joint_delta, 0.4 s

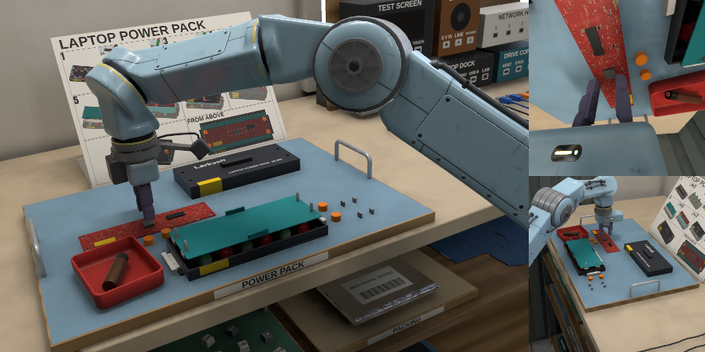R joints -32 51 14 53 -38 93 -74, 582 402 51, -1 -1 -100, -100 1 1, 25. Torso joints 399. Base. Camera -128 552 416, 82 -40 -42, -47 -88 -6

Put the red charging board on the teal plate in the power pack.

R502504502510505482509500 B500500500
